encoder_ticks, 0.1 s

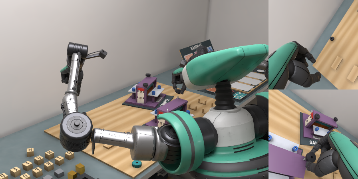R joints 140 53 -103 112 86 -70 50, 556 -139 977, 0 0 -100, 98 21 0, 12, tips 15 26 124, 15 63 125, 7 45 63, -11 42 56, -22 42 51. L joints 125 70 -74 94 86 -87 19, 571 359 1052, 0 0 -100, -100 9 0, 15, tips 15 -26 124, 15 -68 126, 7 -44 74, -10 -40 66, -22 -39 60. Torso joints 123. Base. Camera -663 769 1566, 82 -45 -37, -47 -88 2
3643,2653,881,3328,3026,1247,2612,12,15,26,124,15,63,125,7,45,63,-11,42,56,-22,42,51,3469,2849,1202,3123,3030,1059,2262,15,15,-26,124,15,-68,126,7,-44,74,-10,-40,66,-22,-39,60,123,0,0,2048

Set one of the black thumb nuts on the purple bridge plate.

3639,2656,877,3335,3019,1252,2617,0,17,43,120,17,49,121,7,45,63,-11,42,56,-22,42,51,3472,2848,1204,3122,3031,1056,2262,15,15,-26,124,15,-68,125,7,-44,73,-10,-40,66,-21,-39,59,122,0,0,2048
